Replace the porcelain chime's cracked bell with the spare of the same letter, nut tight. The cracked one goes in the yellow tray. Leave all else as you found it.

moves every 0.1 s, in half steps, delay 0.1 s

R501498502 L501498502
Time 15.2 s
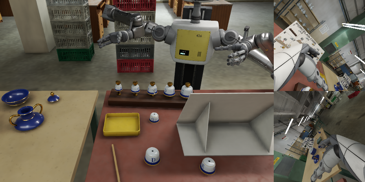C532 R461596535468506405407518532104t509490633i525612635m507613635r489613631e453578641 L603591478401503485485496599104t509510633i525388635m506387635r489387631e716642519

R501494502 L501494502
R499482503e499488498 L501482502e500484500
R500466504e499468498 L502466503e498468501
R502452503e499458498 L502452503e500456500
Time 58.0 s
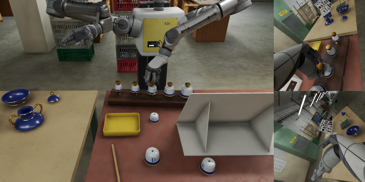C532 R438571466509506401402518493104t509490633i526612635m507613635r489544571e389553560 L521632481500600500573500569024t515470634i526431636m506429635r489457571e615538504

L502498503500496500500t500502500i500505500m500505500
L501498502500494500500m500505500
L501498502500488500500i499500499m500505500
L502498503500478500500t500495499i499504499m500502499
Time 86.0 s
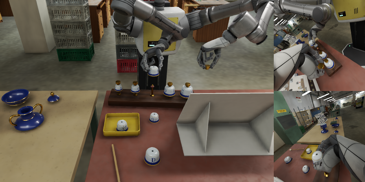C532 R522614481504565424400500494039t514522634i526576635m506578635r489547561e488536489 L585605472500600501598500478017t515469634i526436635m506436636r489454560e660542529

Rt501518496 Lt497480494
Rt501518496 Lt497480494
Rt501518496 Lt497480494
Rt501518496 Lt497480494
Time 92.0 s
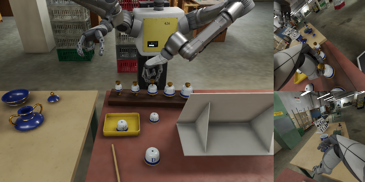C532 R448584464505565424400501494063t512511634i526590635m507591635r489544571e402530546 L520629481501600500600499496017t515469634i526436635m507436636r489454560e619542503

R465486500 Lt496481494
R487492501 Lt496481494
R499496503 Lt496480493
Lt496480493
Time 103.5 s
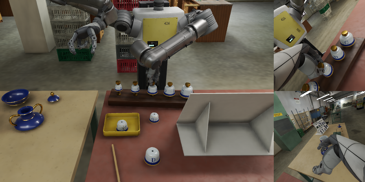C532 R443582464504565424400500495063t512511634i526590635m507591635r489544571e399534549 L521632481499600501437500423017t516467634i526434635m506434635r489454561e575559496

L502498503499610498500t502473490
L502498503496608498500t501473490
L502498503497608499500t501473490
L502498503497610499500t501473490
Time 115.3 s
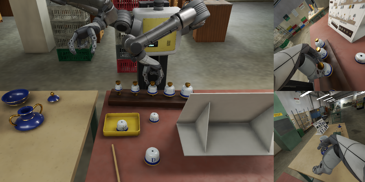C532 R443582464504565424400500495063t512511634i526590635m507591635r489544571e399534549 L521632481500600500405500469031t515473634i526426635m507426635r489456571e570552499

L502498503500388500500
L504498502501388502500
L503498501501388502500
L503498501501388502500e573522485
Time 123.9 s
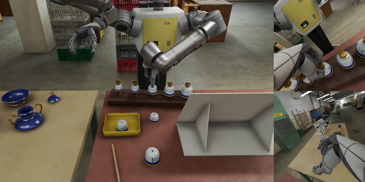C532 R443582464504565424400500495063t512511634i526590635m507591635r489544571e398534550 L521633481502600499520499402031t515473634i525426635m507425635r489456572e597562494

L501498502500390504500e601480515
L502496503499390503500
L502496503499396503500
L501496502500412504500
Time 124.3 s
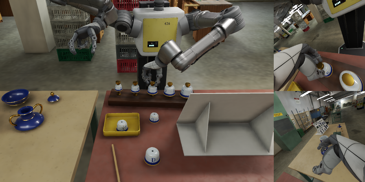C532 R443582464504565424400500495063t512511634i526590635m507591635r489544571e398535550 L521633482502600500585498447031t515473634i525426635m507425635r489456572e616554498

L503496501499436505500
L503496501498466504500
L501498502499488503500
hold
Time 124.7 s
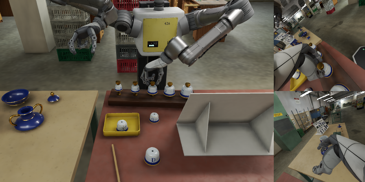C532 R443582464504565424400500495063t512511634i526590635m507591635r489544571e398534550 L521633481500600500599500484031t515473634i525426635m507425635r489456572e619548501

hold
L504496502m500501500
Lt500497500i500503500m500505500
hold
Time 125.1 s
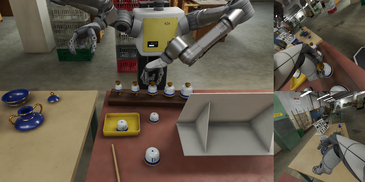C532 R443582464504565424400500495063t512511634i526590635m507591635r489544571e398534550 L521633481500600500599500484030t515473634i525426635m507426635r489456572e620548501

L501498502500502500500i500503500m500505500
L501498502500504500500t500498500i500503500m500505500
L501500502500506500500t500498500i500503500m500505500
L502500503500512500500t500497501i500503501m499500500
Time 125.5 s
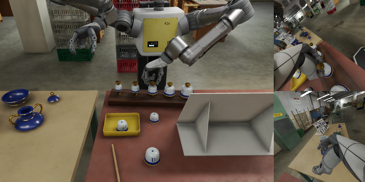C532 R443582464504565424400500495063t512511634i526590635m507591635r489544571e398534550 L521632481500600500598500482022t515470634i525431635m507432635r489456572e620549501

L502498503500522500500t500502501i500503501m500499500
L503498501500540500500i500505500
L503500501500558500500t500497499i500502499m500501499
L501500502500582500500t501486497i499507498m500506498r500500498
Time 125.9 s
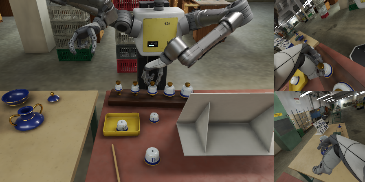C532 R443582464504565424400500495063t512511634i526590635m507591635r489544571e398534550 L521632481500600500592500460023t515471635i526432636m507432636r489456572e617555498

L501500502499600498500t502476493i498512496m499511496r500500497
L501500502499608498500t503471489i498516494m499513494r500500497
L502500503499610498500t503473490m499513494r500500497
L502500503499608498500t502473490i497517494m500513494r500500497
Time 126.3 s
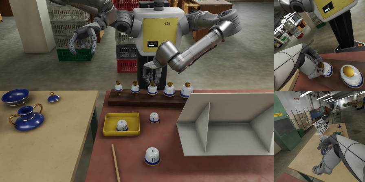C532 R443582464504565424400500495063t512511634i526590635m507591635r489544571e398534550 L521633481499600500540500408017t516466634i526433636m506434635r489456568e599563494

L502498503499608498500t502473490r500500497
L502498503499610498500t502473490r500500497e394490509
L502500503498610497500t502473490r500499497
L502500503498608497500t502473489r500499497
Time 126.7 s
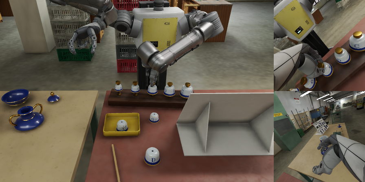C532 R443582464504565424400500495063t512511634i526590635m507591635r489544571e399534550 L521633481498600501461500408017t516467634i526434636m507434635r489456564e579561495

L501498502496608498500t502472490r500499497
L501498502496610498500t502472490r500499498e446444527
L503498501497610499500t502473490e457430530
L503498501499610498500t502472489m499512495r500498499
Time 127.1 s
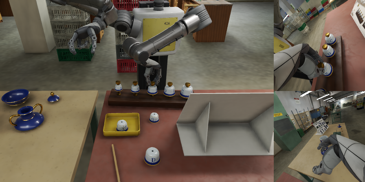C532 R443582464504565424400500495063t512511634i526590635m507591635r489544571e399534549 L521633481499600501406500466017t516467634i526434636m507434635r489455561e569550500

L503498501499608498500t502473490
L503498501497608499500t502472489
L503500501498608501500t502473490e538464506
L503500501500608500500t502472489i498515494
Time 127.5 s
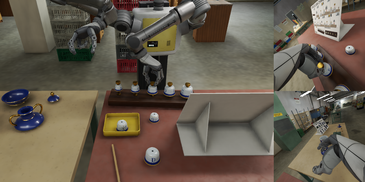C532 R443582464504565424400500495063t512511634i526590635m507591635r489544571e399534549 L521633481500600500411500546016t516467634i526434636m506434635r489453560e573540503

L503498501500606500500t502472489
L501498502500598500500t502472489
L501498502498586501500t502472489i497514495
L501498502498570501500t502472489
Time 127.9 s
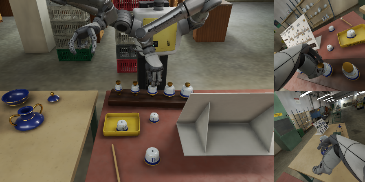C532 R443582464504565424400500495063t512511634i526590635m507591635r489544571e399534549 L521633481501600500468500595016t516467634i527435635m506435635r489453560e587535503

L501498502501556502500t502472489
L503498501501532502500t502472490
Lt501476491i497513495m500510495
Lt500479493i497512496m501508497
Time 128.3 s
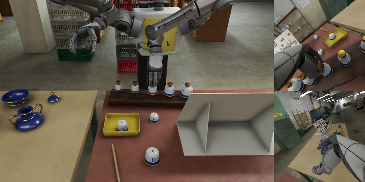C532 R443582464504565424400500495063t512511634i526590635m507591635r489544571e398534550 L521633481500600500502500600016t516467634i526434635m506435635r489453560e594535503

Lt501476492i497513496m501510496
L501498502500502500500t501472489i497515494m500512495
L501500502500516500500t501472489
L501500502500528500500t501472490
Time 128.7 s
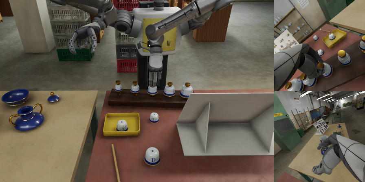C532 R443582464504565424400500495063t512511634i526590635m507591635r489544571e398534549 L521633481501600500504500600017t516467634i526434635m507435635r489453560e596535503

L503498501500534500500t501472490i497515495
L503498501501534502500t501475491i498513495m500510495
L501498502501522502500t501473490i498514495
Lt501472489i497515494m500511495
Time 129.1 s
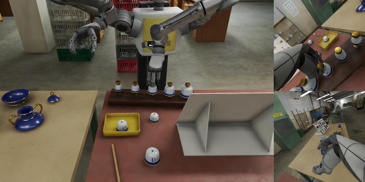C532 R443582464504565424400500495063t512511634i526590635m507591635r489544571e398534550 L521633481500600500527500596016t516467634i526434635m506435635r489453560e602536503

L501498502498502501500t501472489i497515495
Lt501472489
Lt501472489
L501498502500502500500t501472489
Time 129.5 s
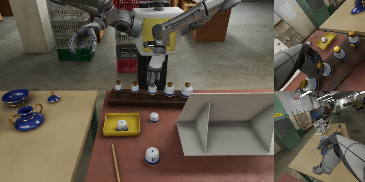C532 R443582464504565424400500495063t512511634i526590635m507591635r489544571e398534550 L521633481500600500529500596016t516467634i526434636m506435635r489453560e602536503

L501498502500516500500t501472489
L501498502500530500500t501472489e526502501
L501498502500536500500t501472489
L501498502501534502500t501472489
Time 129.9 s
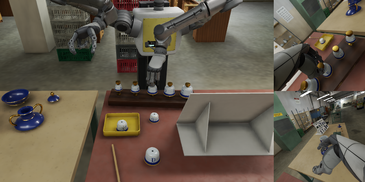C532 R443582464504565424400500495063t512511634i526590635m507591635r489544571e398534550 L521633481501600500543500590016t516467634i526434636m507435635r489453560e606536503

L501498502501522502500t501472489
Lt501472489
Lt501472490
Lt501472489
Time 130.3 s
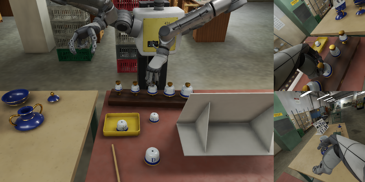C532 R443582464504565424400500495063t512511634i526590635m507591635r489544571e398534550 L521633481500600500554500584016t516467634i526434636m506435635r489453560e609536503

L501498502500504500500t501472489i497515494
L501498502500518500500t501472489
L501500502500532500500t500472489
L502500503500536500500t500472489
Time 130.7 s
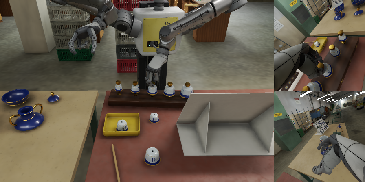C532 R443582464504565424400500495063t512511634i526590635m507591635r489544571e398534550 L521633481500600500561500580016t516467634i526435635m506435635r489453560e612537503

L502498503500536500500t500472489
L501498502500524500500t500472489
Lt500472490
Lt500472489
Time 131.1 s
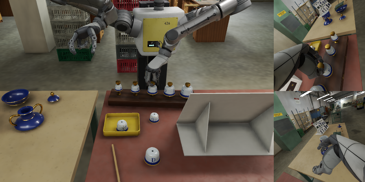C532 R443582464504565424400500495063t512511634i526590635m507591635r489544571e398534550 L521633481501600500575500566016t516467634i526434635m506435635r489453560e615539503

Lt500472489
Lt500479493i497512496m500508497
Lt500493498i499504499m500503499
Lt500501500i501500500m500499500
Li501500500
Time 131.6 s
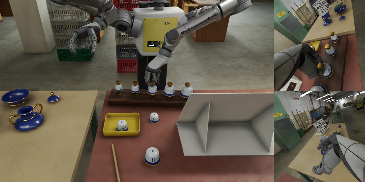C532 R443582464504565424400500495063t512511634i526590635m507591635r489544571e398534550 L521633481501600500575500566019t515469634i526433636m506434635r489453560e615539503

Li500499500m500499500
Lt500499500m500499500
L502496503t500502500i499497500m500497500
L502476503t499505500i500493500m500492500r500502503e502486508
L503454505t499509499i500490499m500489500r500503507e509474516
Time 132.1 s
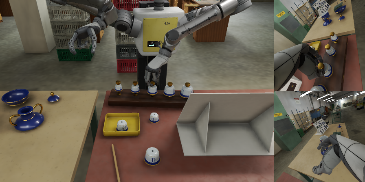C532 R443582464504565424400500495063t512511634i526590635m507591635r489544571e398534550 L521631481501600500575500566026t515472634i526429636m506430635r489454561e616537504

L511436519t499509499i500489499m500489500r500503507e524464525
L522426534t498509500i499489500m500490500r500501506e534460534
L531430545t498509500i499490500m501490500r500500504e541460539
L535438551i500493500r500500503e541464539
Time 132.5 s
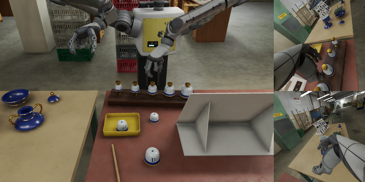C532 R443582464504565424400500495063t512511634i526590635m507591635r489544571e398534550 L525616487500600499575500566052t513484634i526415635m507415635r489456569e622528512

L531448549m500496500e539470535
L528458544i500499500e534478531
L524468537e529484525
L519474528e521490520
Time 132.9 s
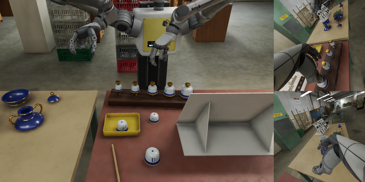C532 R443582464504565424400500495063t512511634i526590635m507591635r489544571e398534550 L531607496500600499575500566059t512487634i526412635m507411635r489456571e630522519

L510484517
hold
hold
hold
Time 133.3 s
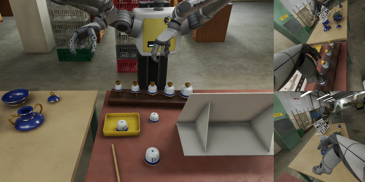C532 R443582464504565424400500495063t512511634i526590635m507591635r489544571e398534550 L532605498501600500575500566059t512487634i526412635m507411635r489456571e631521521

L504500502
hold
L505500504
L504500502
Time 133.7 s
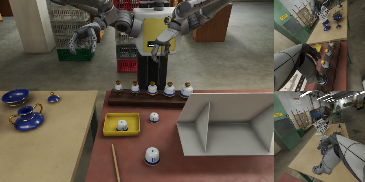C532 R443582464504565424400500495063t512511634i526590635m507591635r489544571e398534550 L532605498501600500575500566059t512487634i526412635m507411635r489456571e631521521

hold
hold
hold
L497506495500490500500t501496500i500504500m500503500
L492514486498480501500t501492500i500507500m500507500
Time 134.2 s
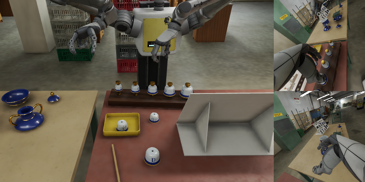C532 R443582464504565424400500495063t512511634i526590635m507591635r489544571e398534550 L532606498501600500575500566059t512487634i526412635m507411635r489456571e630521521

L488516484498472501500t502490500i500510500m500509500
L487516482500466500500t501491500i500505500m500510500
L488518484500462500500t500498500i500504500m500504500
L488518484498462501500t500498500i500503500m500503500e438484490
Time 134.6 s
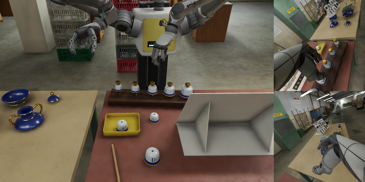C532 R443582464504565424400500495063t512511634i526590635m507591635r489544571e398534550 L530610493500600500558499581038t514476634i526421635m507423635r489456571e620518518

L488516484498462501500t499500500i500501500
L488518484497462499500t500490499i499504500m500505499r500500499
L488518484499462498500t500499500i500501500m500501500r500500501
L488518484499464498500t500496500i500502500m500502500r500500501
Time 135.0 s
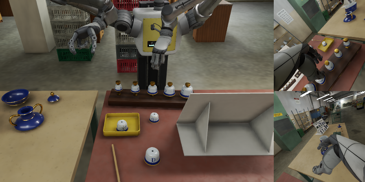C532 R443582464504565424400500495063t512511634i526590635m507591635r489544571e398534549 L527614489500600500533500595030t515472633i525425635m507426635r489456571e607517516

L490520483498462501500t499503501i501499500m500498501
L491520484498462501500
L490520487499462498500
L490522487499464498500e439510491
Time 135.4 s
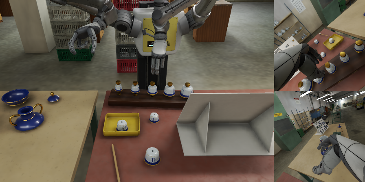C532 R443582464504565424400500495063t512511634i526590635m507591635r489544571e398534549 L524618485500600500504500600033t515474634i526424635m507425635r489456572e595518513

L490522487498464501500
L491522489498466501500
L495530491499474498500
L497538495500480500500
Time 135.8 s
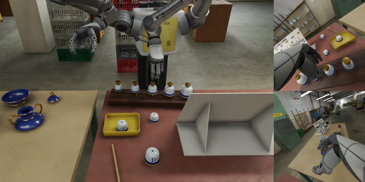C532 R443582464504565424400500495063t512511634i526590635m507591635r489544571e399534549 L522624482500600500479500598034t514474634i526424635m507424635r489456572e585522511

L499540498
L501538502
L502522503
L502506503
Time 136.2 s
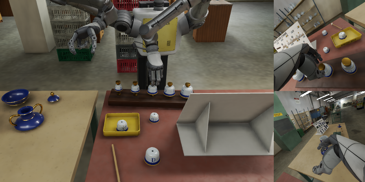C532 R443582464504565424400500495063t512511634i526590635m507591635r489544571e399534549 L521632481500600500472500596034t514474634i526424635m507424635r489456572e581527509

hold
hold
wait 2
L501498502
hold
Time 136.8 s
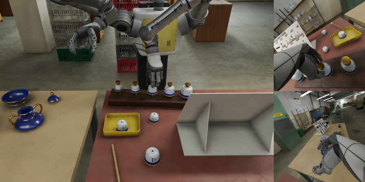C532 R443582464504565424400500495063t512511634i526590635m507591635r489544571e399534550 L521633481500600500472500596034t514474634i526424635m507424635r489456572e581527509

L501498502
hold
L501498502
hold
Lt501496500i500503500m500504500
Lt501494500i500505500m500505500
Lm500505500
Lt501495500i500505500m500505500
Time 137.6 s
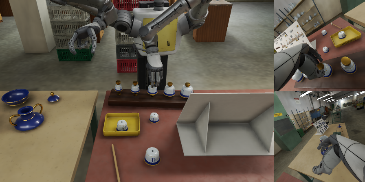C532 R443582464504565424400500495063t512511634i526590635m507591635r489544571e399534549 L521633481500600500472500596026t515470634i526428635m506428635r489456572e581527509

Lt500501500i500505500m500505500
L503498501500504500500i500505500m500505500
L503498501500510500500i500505500m500501499
L502500503500520500500i500505500
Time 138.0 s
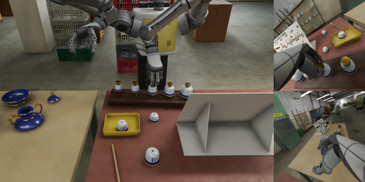C532 R443582464504565424400500495063t512511634i526590635m507591635r489544571e399534549 L521633481500600500475500597021t515471635i526434635m506433636r489456572e582527508

L502498503500526500500i499503500
L502498503500528500500t501488497i498504498m500506498r500500499
L502498503500528500500t502477493i498509496m500511496r500500497
L502498503498528501500t503470489i498514494m499514494e522496501
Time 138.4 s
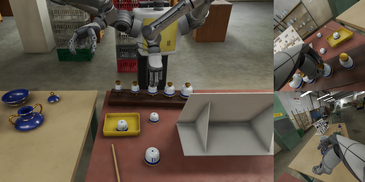C532 R443582464504565424400500495063t512511634i526590635m507591635r489544571e398534550 L521633481500600500493500600019t515469634i525435635m507434635r489456571e587526508

L502498503498522501500t502480494i498511497m500510497r500500497
L502496503500512500500t502478493i498511496m500510496r500500497
Lt502476492i497513495m500512495r500500497
Lt502473490i497515494m499513494r500500497
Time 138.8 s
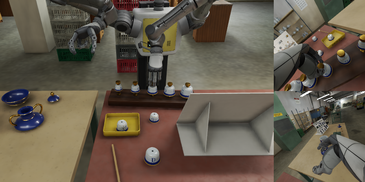C532 R443582464504565424400500495063t512511634i526590635m507591635r489544571e398534550 L521633481500600500506500600017t516468634i526435635m506434635r489456567e589526508

Lt502473490i497514495r500499497
L504498502500510500500t502473490m500513494r500499497
L503498501500526500500t502473490r500499497
L503498501500538500500t502474490
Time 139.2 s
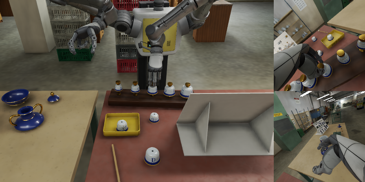C532 R443582464504565424400500495063t512511634i526590635m507591635r489544571e398534550 L521633481500600500512500599017t516468634i525435635m506435635r489455563e591526508

L503498501500542500500t502473490r500499498
L501498502499534503500t501473490i498515494
L501498502t501474490r500499499
L499498503500506500500t501473490m500511495
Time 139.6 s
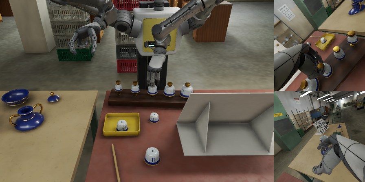C532 R443582464504565424400500495063t512511634i526590635m507591635r489544571e398534550 L521633481500600499536501593016t516468634i525434636m506437634r489454560e598527508

L499498503t501473490m500510495
Lt501473490
Lt501473490
Lt500486496i499508497m500505497
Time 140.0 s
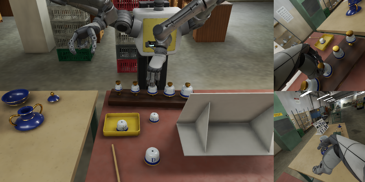C532 R443582464504565424400500495063t512511634i526590635m507591635r489544571e398534550 L521633481500600500537500593016t516468634i526434635m506437634r489454560e598527508

Lt500501500i500501500m500501500
Li500499500m500499500
hold
Lt500500499i500499500m500499500
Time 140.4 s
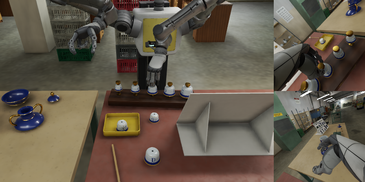C532 R443582464504565424400500495063t512511634i526590635m507591635r489544571e398534550 L521633481500600500537500593020t515470634i526433636m506435635r489454560e598527508

Li500499500m500499500
L499486503t499504500i500495500m500495500r500500501
L502464503t499508500i500491500m501488500r500502505
L509442511t498510501i500489500m501486500r500501506e517464525
L518430527t498509500i500489500m501487500r500501506e528452537
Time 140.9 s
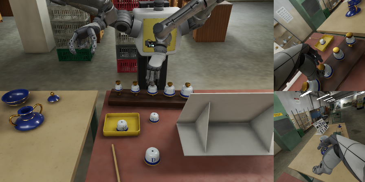C532 R443582464504565424400500495063t512511634i526590635m507591635r489544571e398534550 L521628481500600500537500593034t514476634i526425636m506426635r489455564e600522511

L526428540t498509500i500489500m500490500r500501506
L533434548t499507500i500492500m500492501
L534444550t499504500i500495500
L532454546m500498500r500500501
